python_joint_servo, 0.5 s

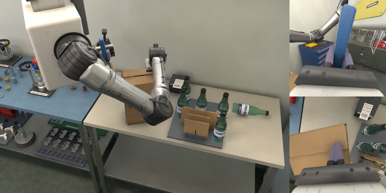R joints 42 15 -66 101 49 -76 -7, 445 73 1175, 10 46 -88, 97 -22 0, 0. L joints -23 21 -4 133 122 -82 -80, 203 116 1309, -23 -94 25, -97 21 -9, 22. Torso joints 677. Base. Camera -27 -1029 2039, 27 71 -66, 93 -37 -3
right.servo_j([0.738, 0.258, -1.148, 1.766, 0.850, -1.325, -0.116])
right.gripper.move(0.000)
left.servo_j([-0.393, 0.372, -0.074, 2.318, 2.123, -1.426, -1.397])
left.gripper.move(0.022)
torso.move(0.677)
base.move(0.000, 0.000, 0.000)

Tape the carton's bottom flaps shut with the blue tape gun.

right.servo_j([0.732, 0.259, -1.152, 1.756, 0.846, -1.316, -0.123])
left.servo_j([-0.336, 0.364, -0.090, 2.293, 2.119, -1.409, -1.365])
left.gripper.move(0.000)
